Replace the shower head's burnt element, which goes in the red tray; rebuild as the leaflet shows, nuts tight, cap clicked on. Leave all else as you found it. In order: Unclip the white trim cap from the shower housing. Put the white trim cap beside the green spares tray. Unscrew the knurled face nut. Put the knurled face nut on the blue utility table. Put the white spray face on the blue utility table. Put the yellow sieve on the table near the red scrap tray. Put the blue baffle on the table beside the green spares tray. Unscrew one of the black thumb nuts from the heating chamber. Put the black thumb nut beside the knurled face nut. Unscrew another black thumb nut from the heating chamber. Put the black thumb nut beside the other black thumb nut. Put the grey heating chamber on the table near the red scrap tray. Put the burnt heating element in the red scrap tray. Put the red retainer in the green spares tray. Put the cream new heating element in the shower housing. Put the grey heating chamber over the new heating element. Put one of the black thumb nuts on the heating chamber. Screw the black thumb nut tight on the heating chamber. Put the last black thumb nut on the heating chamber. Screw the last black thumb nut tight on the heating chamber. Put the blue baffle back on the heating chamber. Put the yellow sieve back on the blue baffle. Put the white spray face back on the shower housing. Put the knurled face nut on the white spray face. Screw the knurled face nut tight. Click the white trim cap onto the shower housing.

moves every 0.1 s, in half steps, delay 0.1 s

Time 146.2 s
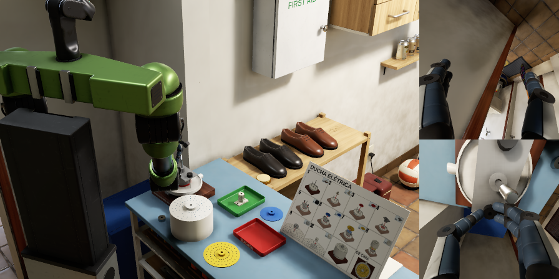C530 R460785699500600499455499411014t500483644i512514646m488515646e461736598 L289758729479588543463533413126t500575645i512426647m488426647e338727643

Rt500513495
hold
R501498497
hold
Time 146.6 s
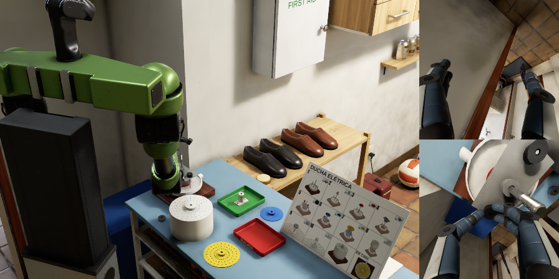C530 R460785700500600500485500401013t500484644i512514646m488515646e463738596 L289758729479588543463533413126t500575645i512426647m488426647e338727643

hold
R501496497
R501494497
R501492497
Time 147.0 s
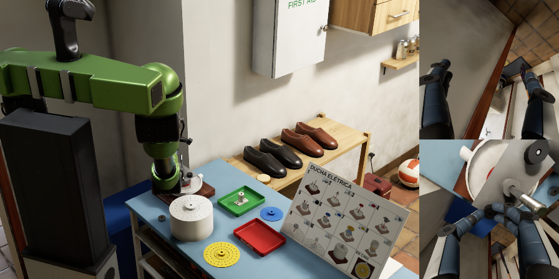C530 R460785700500600500485500401013t500484644i512513645m488515646e463738596 L289758729479588543463533413126t500575645i512426647m488426647e338727643

hold
R502494496
hold
hold
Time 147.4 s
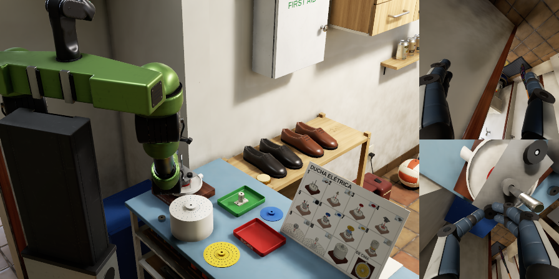C530 R460784700500600500485500401013t500484644i512513645m488515646e463738596 L289758729479588543463533413126t500575645i512426647m488426647e338727643

hold
R501480497
R499460494
R488438477
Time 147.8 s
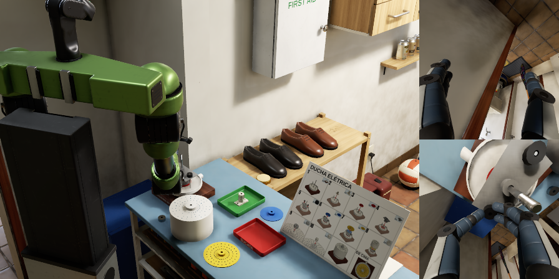C530 R460783699500600500485500401013t500484644i512514646m488515646e463738596 L289758729479588543463533413126t500575645i512426647m488426647e338727643

R473434453498500501500
R456464424
R443504404497502502500
R438546392
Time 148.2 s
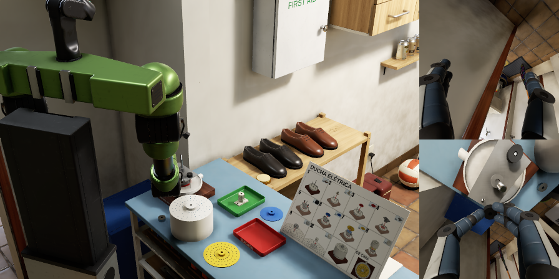C530 R456775694499600500485500401013t500484644i512514646m488515646e462740593 L289758729479588543463533413126t500575645i512426647m488426647e338727643

R439572394497504502500
R441586397497504502500
R445594403497504502500i500491497m500487495
R446600404497502502500
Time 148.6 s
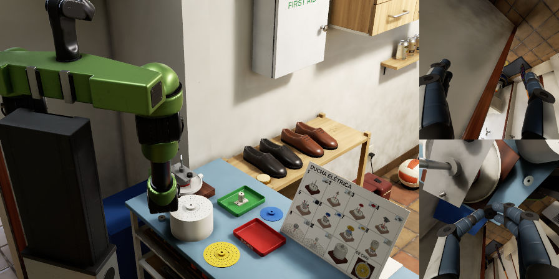C530 R447783678499600498484498401013t500484644i512514646m488515646e460746579 L289758729479588543463533413126t500575645i512426647m488426647e338727643

R448602408497502502500
R451602417498502504500
R460598431498502504500
R472586451
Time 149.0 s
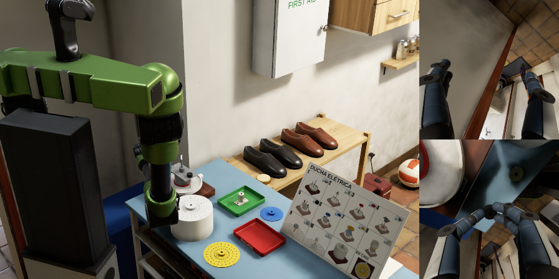C530 R438799664498600497482496402014t500484644i512514646m488515646e461749566 L289758729479588543463533413126t500575645i512426647m488426647e338727643

R486572469
R492554484
R498540489
R501528494
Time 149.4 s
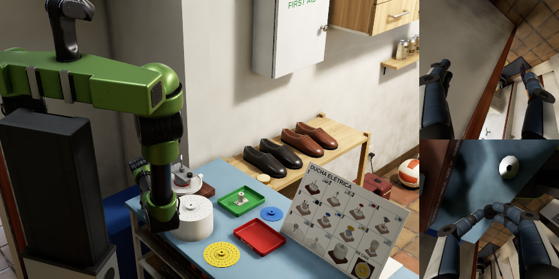C530 R434812658496600496482495402014t500484644i512514646m488515646e461750562 L289758729479588543463533413126t500575645i512426647m488426647e338727643

R502520496t500509497i500493497m500490496
R501512497t500503499i500498499m500497499
Rt500499500i500501500m500501500
Rt500498500i500502500m500502500
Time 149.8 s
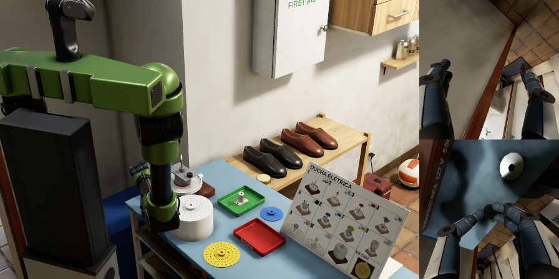C530 R434816658496600496482495402014t500483644i512514646m488515646e461750561 L289758729479588543463533413126t500575645i512426647m488426647e338727643

Rt500497500i500503500m500503500
Rt500496500i500504500m500504500
Rt500493500i500509500m500508500
Rt500495501i500507501m500506500
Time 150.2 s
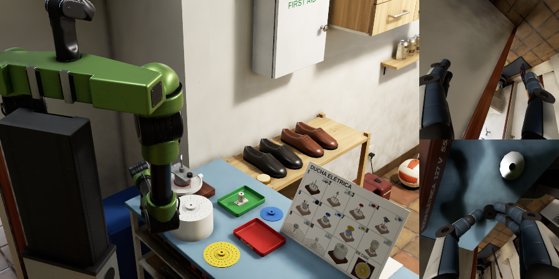C530 R434816658496600496482495402021t500480644i512517646m488518646e461750561 L289758729479588543463533413126t500575645i512426647m488426647e338727643

hold
hold
Rt500499500i500501500
Rt500499500
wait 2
R502476499500502500500
R504450500500504500500
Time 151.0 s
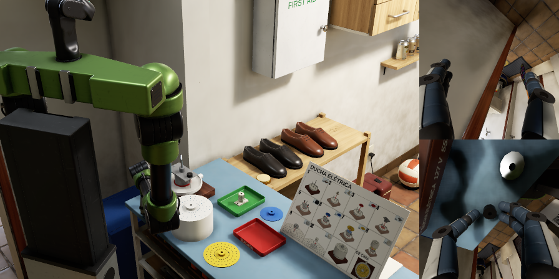C530 R434816658496600496482495402033t500474645i512524647m488524647e461750561 L289758729479588543463533413126t500575645i512426647m488426647e338727643

R515422505502516499500
R527408509502530499500
R538410516502542499500
R546418521502548499500
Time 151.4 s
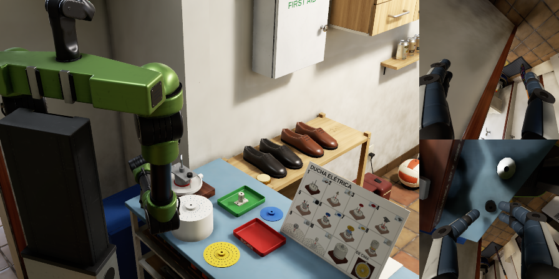C530 R436807659496600497475496403033t500474645i512524647m488524647e461750561 L289758729479588543463533413126t500575645i512426647m488426647e338727643

R549430522501550497500
R551438522501552497500
R551444522501552497500
R551450522499552498500
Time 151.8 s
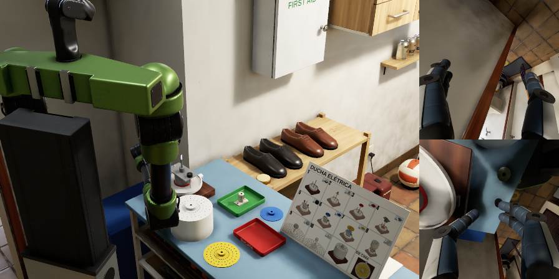C530 R443795662496600498451497413033t500474645i512524647m488524647e461749565 L289758729479588543463533413126t500575645i512426647m488426647e338727643

R549450522501550497500
R549452522499550498500
R549454522501550497500
R551456522500552496500
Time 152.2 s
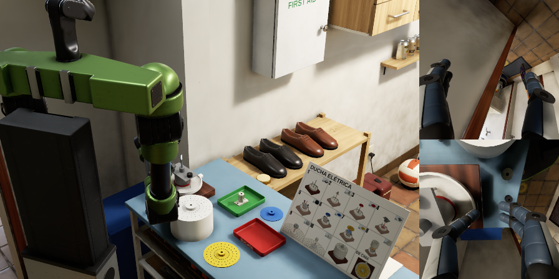C530 R450787666497600499429497430033t500474645i512524647m488524647e460748571 L289758729479588543463533413126t500575645i512426647m488426647e338727643

R554456523500552496500
R555458525499552498500
R561460526499552498500
R566464530499550498500
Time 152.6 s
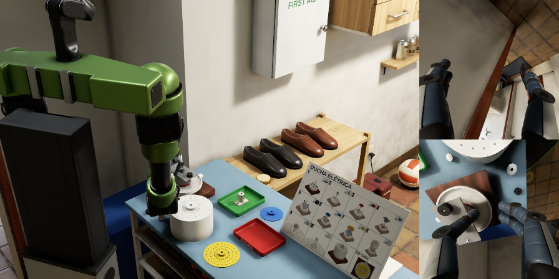C530 R459781670498600500412498452033t500474645i512524647m488524647e460746579 L289758729479588543463533413126t500575645i512426647m488426647e338727643

R572468533498550497500
R577474537500548496500
R575482534501540497500
R566488530501532497500
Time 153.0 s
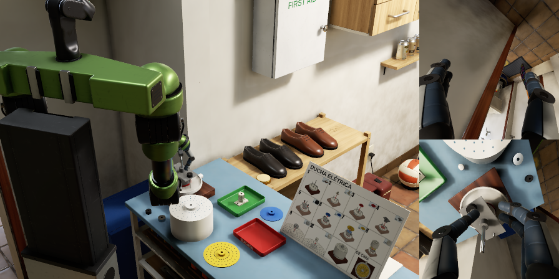C530 R469776676499600500403499478033t500474645i512524647m488524647e462742588 L289758729479588543463533413126t500575645i512426647m488426647e338727643

R547494518
R524496509500510500500
hold
hold
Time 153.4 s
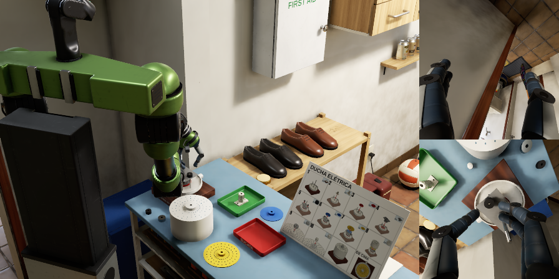C530 R477775680500600500400500491033t500474645i512524647m488524647e464739594 L289758729479588543463533413126t500575645i512426647m488426647e338727643

hold
R501506497500516500500
R502514496500530500500
R502520496500542500500
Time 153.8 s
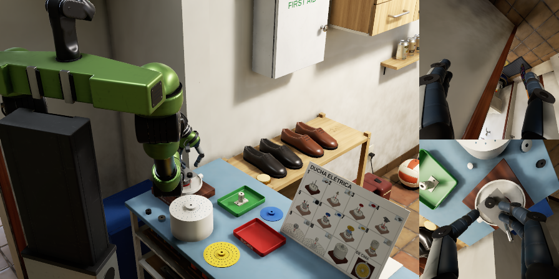C530 R478775680500600500400500493033t500474645i512524647m488524647e464739594 L289758729479588543463533413126t500575645i512426647m488426647e338727643

R502526496500542500500
R501532497502532499500
R501536497
R500534496
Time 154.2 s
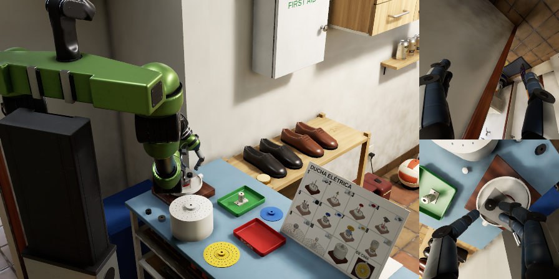C530 R478779680500600500401500514033t500474645i512524647m488524647e464738597 L289758729479588543463533413126t500575645i512426647m488426647e338727643

R500530496
R501522497
R501516497
R503510498500500500500
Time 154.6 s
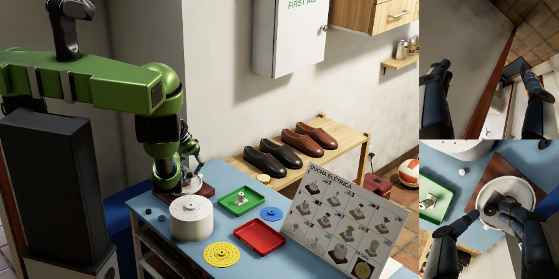C530 R477784680500600500402500518033t500474645i512524647m488524647e464738596 L289758729479588543463533413126t500575645i512426647m488426647e338727643

R502504496
hold
Rt500504500i500496500m500496500
Rt500510500i500495500m500495500
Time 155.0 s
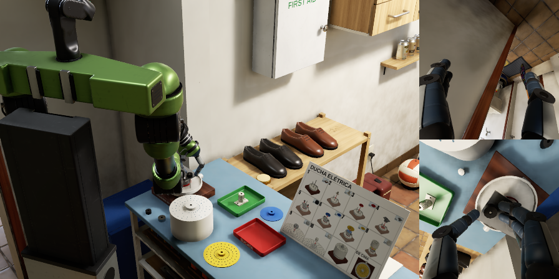C530 R478785680500600500402500518033t500474645i512524647m488524647e464738596 L289758729479588543463533413126t500575645i512426647m488426647e338727643

Rt500504500i500495500
Rt500504500i500495500m500495500
Rt500503500i500495500m500495500
Rt500502500i500499500m500499500
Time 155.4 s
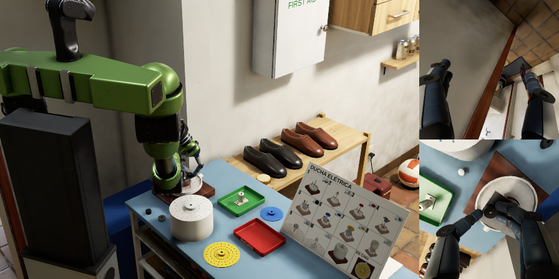C530 R478785679500600500402500518021t500481645i512519647m488519647e464738596 L289758729479588543463533413126t500575645i512426647m488426647e338727643

Rt500506498i500496498m500496498
Rt500510496i500493497m500493497
R501498497500496500500m500492497
R502498499500480500500t500510496i500493497m500491497
R502498499500454500500i500493498
R500498500500418500500
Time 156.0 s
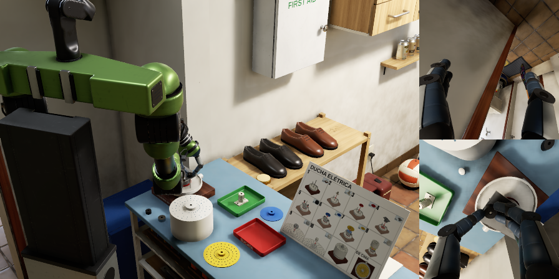C530 R478785680500600500401500513016t500484644i512516646m488517646e464738596 L289758729479588543463533413126t500575645i512426647m488426647e338727643

R500498500500384500500t500509497
R499498498500362500500
R499498498502352499500t500511496i500492497m500491497
R499498498503350501500t500513495i500491497m500490497
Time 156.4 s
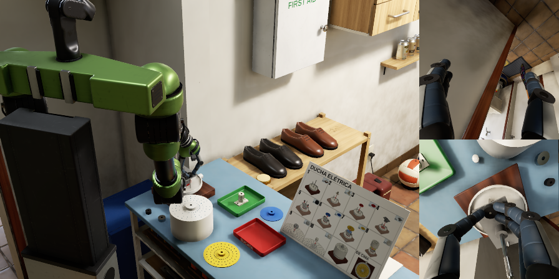C530 R478785680500600499411499455016t500484645i512515646m488517646e465742588 L289758729479588543463533413126t500575645i512426647m488426647e338727643

R499498498503358501500t500511496i500493498m500492498
R501498497504406500500t500504499i500498500m500498500
R501498497504466500500t500499500i500501500m500501500
R502498496503540501500t500498500i500502500m500502500
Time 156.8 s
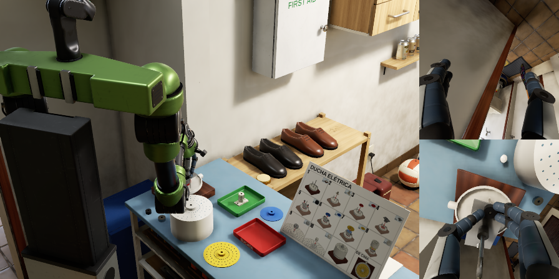C530 R477785680500600499459500409016t500483645i512516646m488517646e467746580 L289758729479588543463533413126t500575645i512426647m488426647e338727643

R502500496501594502500t500497500i500504500m500504500
R502500496500630500500t500497500i500504500
R503500498500644500500
R503496498501650497500
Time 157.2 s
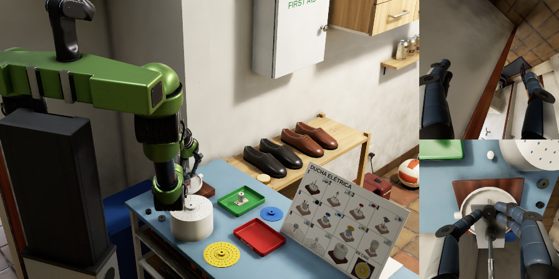C530 R477785680499600499422499437024t500479645i512519646m488520647e466745582 L289758729479588543463533413126t500575645i512426647m488426647e338727643

R503496498501646497500t500503500i500497500m500496500
R502496496501618497500t500504500m500495500
R502496496499576498500
R502496496499522498500t500501500i500500501m500499500
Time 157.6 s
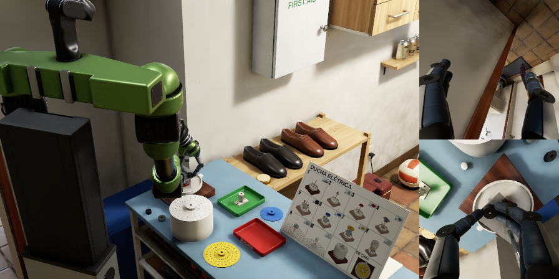C530 R477785680500600501400499505019t500481645i512517646m488518647e464740593 L289758729479588543463533413126t500575645i512426647m488426647e338727643

R502496499499474498500t500506498i500496499m500495498
R502498499500424500500t500512496i500491497m500491497
R500498500500388500500t500515494i500488496m500488496
R501498497500364500500t500511496i500491497m500492497
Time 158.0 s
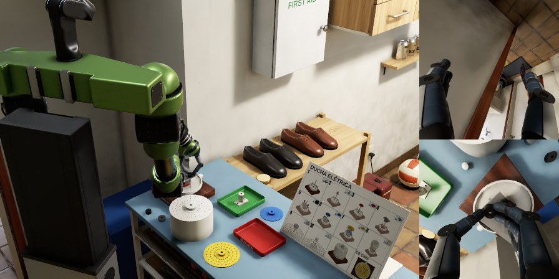C530 R478785680500600500400500491015t500484645i512516646m488515646e464740593 L289758729479588543463533413126t500575645i512426647m488426647e338727643

R499498498502352499500t500513495i500490497m500490497
R499498498502348499500t500514494i500490496m500489496
R499498498503354501500
R501496497504394500500m500490496
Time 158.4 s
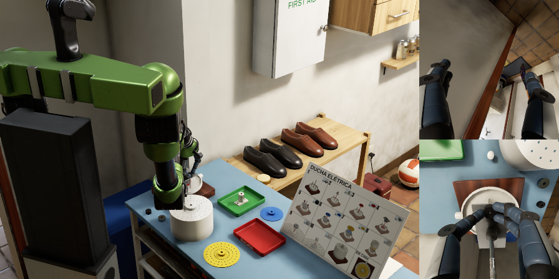C530 R477785680500600498436499423014t500484644i512515646m488515646e466744583 L289758729479588543463533413126t500575645i512426647m488426647e338727643

R501496497504438500500
hold
hold
Rt500511496i500492498m500492497
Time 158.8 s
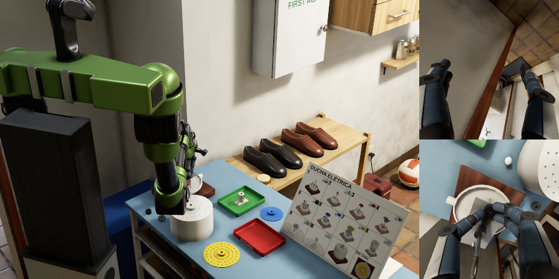C530 R477785680501600500467500406013t500484644i512515646m488515646e467746578 L289758729479588543463533413126t500575645i512426647m488426647e338727643

Rt500509497i500494498m500494498
Rt500507498i500496499m500495499
R502498496500512500500t500502499i500498499m500498499
R502498496500528500500t500499500i500500499m500501500
R502500496498566501500t500498500i500502500m500502500
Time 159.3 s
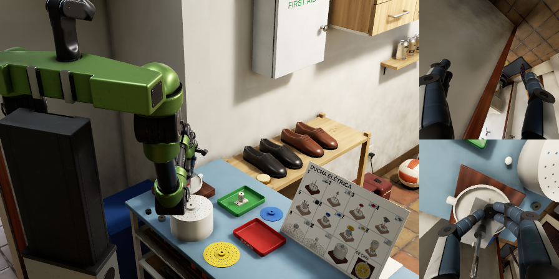C530 R477785680500600500465500406015t500483645i512515646m488516646e467746578 L289758729479588543463533413126t500575645i512426647m488426647e338727643

R502500496498604501500t500497500i500503500m500503500
R502498496500632500500t500497500i500504500m500504500
R502498496502646499500i500504500
R502496499501650497500
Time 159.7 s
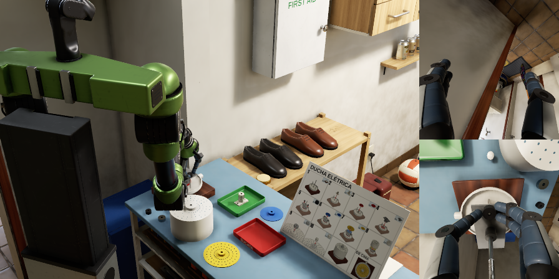C530 R477785680499600499422499437022t500479645i512518646m488519646e466745582 L289758729479588543463533413126t500575645i512426647m488426647e338727643

R503496498501646497500t500503501i500497501m500496500
R503496498501616497500
R502496496501576497500t500504500m500495500
R502498496499522498500t500503499i500498499m500498499
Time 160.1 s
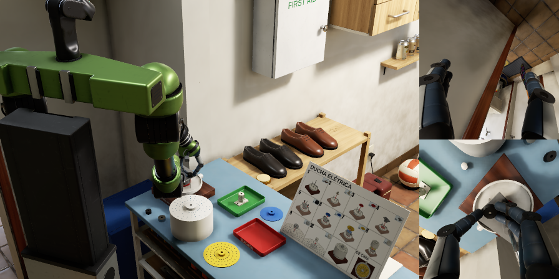C530 R478785680499600501400499505019t500481646i512517647m488518647e464740593 L289758729479588543463533413126t500575645i512426647m488426647e338727643

R502498496499474498500t500507497i500495498m500494498
R502498499498424501500t500510496i500493497m500491497
R502498499500388500500m500491497
R501498497500364500500t500510496i500492497m500491497
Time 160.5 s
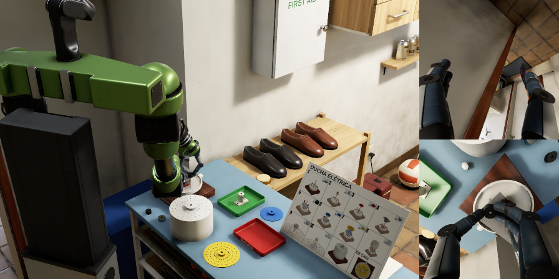C530 R478785680500600500400500491016t500483645i512516646m488516646e464740593 L289758729479588543463533413126t500575645i512426647m488426647e338727643

R499498498502354499500t500510496m500491497
R499498498502348499500t500512495i500491497m500489496
R499496498504356500500t500510497i500493498m500492498
R502496499504404500500t500504499i500498499m500498499
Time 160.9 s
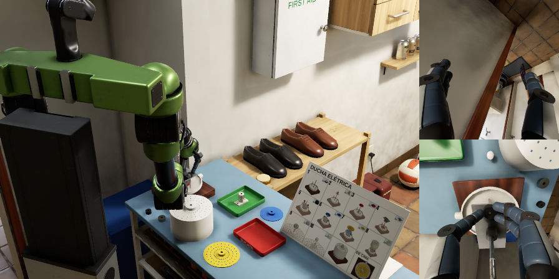C530 R477785680500600498436498424015t500483645i512515646m488516646e466744583 L289758729479588543463533413126t500575645i512426647m488426647e338727643

R502496499504466500500t500499500i500501500m500501500
R502498496503540501500t500498500i500503500m500503500
R502498496501594502500t500497500i500504500m500504500
R502498496500630500500t500497500i500504500m500504500
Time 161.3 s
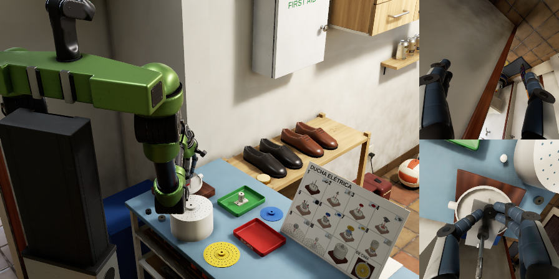C530 R477785680500600500449500414019t500481645i512517646m488518647e467746579 L289758729479588543463533413126t500575645i512426647m488426647e338727643

R503498498500646500500t500497500
R503498498501650497500
R503496498501646497500t500503500i500497500m500496500
R502496496500616496500m500495500
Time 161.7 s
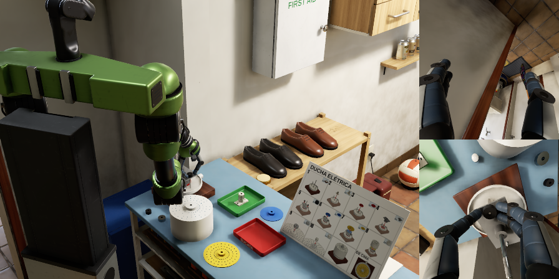C530 R477785680499600500404499473026t500478645i512520646m488521647e465742587 L289758729479588543463533413126t500575645i512426647m488426647e338727643

R502496496499576498500
R502496496499522498500t500499500i500501500m500499500
R502498496500474500500t500503499i500498499m500498499
R502498499500424500500t500507498i500495499m500494498
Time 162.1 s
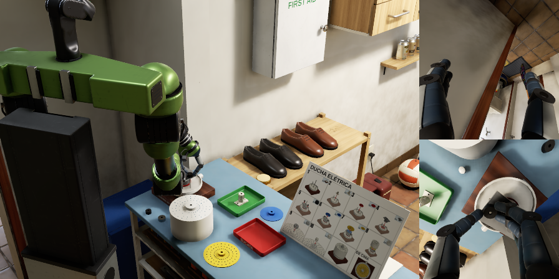C530 R478785680500600500401500511020t500481645i512518646m488518647e464738595 L289758729479588543463533413126t500575645i512426647m488426647e338727643

R502500499500388500500t500507498m500495498
R502498499500364500500t500506497i500494498m500495498
R501498497502354499500t500507497i500494498m500495498
R499498498502348499500t500509497i500494498m500493498
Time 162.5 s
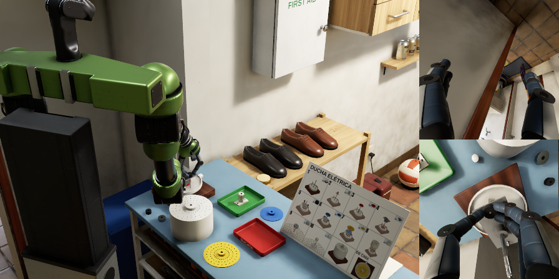C530 R477785680499600499411499455015t500483644i512516646m488515646e465742588 L289758729479588543463533413126t500575645i512426647m488426647e338727643

R499498498503356498500t500507497i500495498m500495498
R502496499504404500500t500503500i500499500m500499500
R502496499504466500500t500499500i500502500m500502500
R502498496503540501500t500498500i500503500m500503500
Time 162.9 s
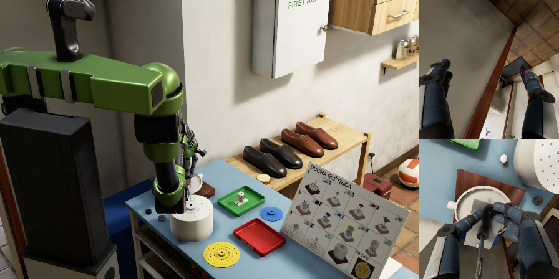C530 R477785680500600499459499409016t500483644i512516646m488515646e467746580 L289758729479588543463533413126t500575645i512426647m488426647e338727643

R502500496501594502500t500496500i500504500m500504500
R502500496500630500500
R502498496500644500500
R503496498501650497500
